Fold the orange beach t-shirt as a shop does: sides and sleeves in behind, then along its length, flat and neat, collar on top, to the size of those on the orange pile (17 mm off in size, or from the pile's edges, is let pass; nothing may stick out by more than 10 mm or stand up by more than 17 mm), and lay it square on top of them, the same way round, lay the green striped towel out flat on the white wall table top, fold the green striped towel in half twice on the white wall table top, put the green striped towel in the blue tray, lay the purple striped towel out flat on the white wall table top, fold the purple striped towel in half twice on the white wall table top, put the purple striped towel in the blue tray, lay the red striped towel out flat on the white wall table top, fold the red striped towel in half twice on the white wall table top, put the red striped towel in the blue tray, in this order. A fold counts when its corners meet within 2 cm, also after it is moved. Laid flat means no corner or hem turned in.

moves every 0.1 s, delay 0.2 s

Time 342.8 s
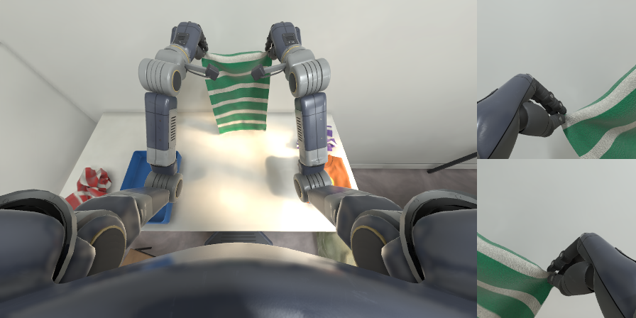C562 R526571385488569572489427568000t515540625i521553626m502549627r488547621l472549609e557617289 L473571386513569572488573432000t515459624i522447626m506452625r487453622l472452609e445617289 E500562

R500524476 L501524476
R499524476498499499500 L500524476498500500500
R499524476498499499500 L500524477498500500500
R500524477498500500500 L500524477498500500500
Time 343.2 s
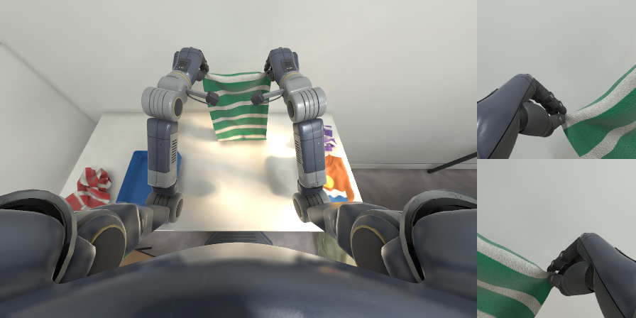C562 R526581375488570570489429569000t515540625i521553626m502549627r488547621l472549609e557624276 L473581375513570570487571431000t515459624i522447626m506452625r487453622l472452609e445624275 E500562

R500524477498500500500 L500524477498500501500
R500524477498500499500 L499524477497500501500
R500524477498500500500 L499524477
R500524477498500500500 L500525477498500500500
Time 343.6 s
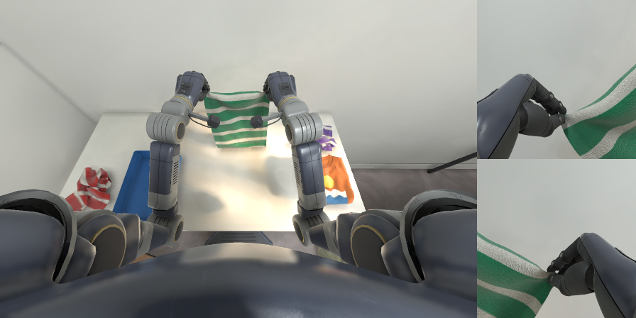C562 R526592365488572568488431571000t515540625i521553626m502549627r488547621l472549609e556628261 L473592366512572568487569429000t515459624i522447626m506452625r487453622l472452609e446629260 E500562

R500524477497500499500 L500525477497500500500
R499524477 L500524477
R499525477498500500500 L500524477498500501500
R500525476497500500500 L500524476498500501500
